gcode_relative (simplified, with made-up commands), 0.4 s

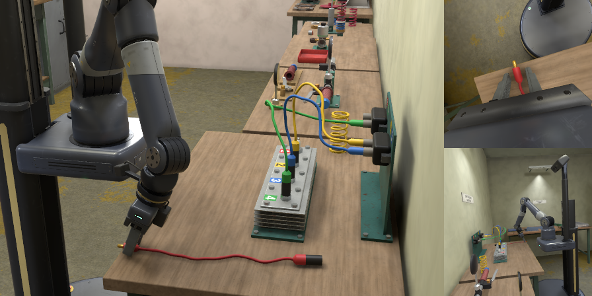R 264 -341 16, -38 1 -93, 2 100 1, 34. Base. Camera 673 -1360 659, -20 91 -37, 98 21 0

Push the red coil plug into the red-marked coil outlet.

G91 G1 X0.2 Y0.5 Z-0.7 A0.1 B0.1 C0.1 S1.9
